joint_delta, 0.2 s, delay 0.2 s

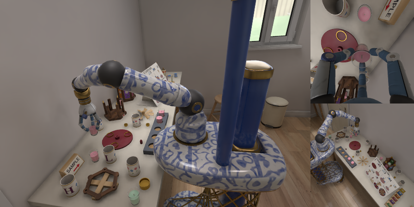R joints -29 57 -59 83 52 69 -31, 595 -42 973, 0 2 -100, 99 -11 0, 41, tips 0 -30 147, 25 14 147, -23 13 146. Torso joints 595. Base. Camera 61 652 1491, 20 -87 -46, -98 -19 -8

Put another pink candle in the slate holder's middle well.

R471415467700483424358485t500510497i489493496m510494495 T499 B500500500
